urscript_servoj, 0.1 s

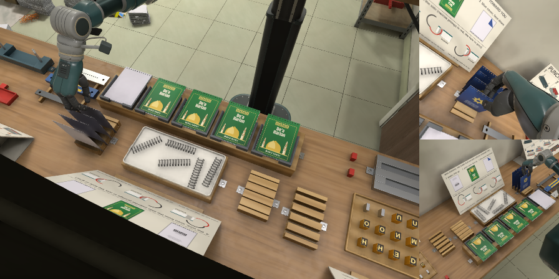R joints 33 47 -11 74 49 -69 -5, 618 -441 164, -3 0 -100, 100 0 -3, 10, tips 15 34 124, 24 59 125, 7 60 125, -10 41 66, -21 39 60. Torso joints 787. Base. Camera 935 83 817, -46 -18 -87, -38 93 1
servoj([0.5797, 0.8197, -0.1937, 1.2844, 0.8612, -1.2005, -0.0900])
rq_move(228)
set_thumb([0.015, 0.034, 0.124])
set_index([0.024, 0.059, 0.125])
set_middle([0.007, 0.060, 0.125])
set_ring([-0.010, 0.041, 0.066])
set_little([-0.021, 0.039, 0.060])
set_torso([0.787])
set_base([0.000, 0.000, 0.0000])

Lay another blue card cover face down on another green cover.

servoj([0.5547, 0.8227, -0.1874, 1.2971, 0.8624, -1.1876, -0.0864])
set_middle([0.007, 0.059, 0.125])
set_ring([-0.010, 0.041, 0.065])
set_base([0.000, 0.000, -0.0001])
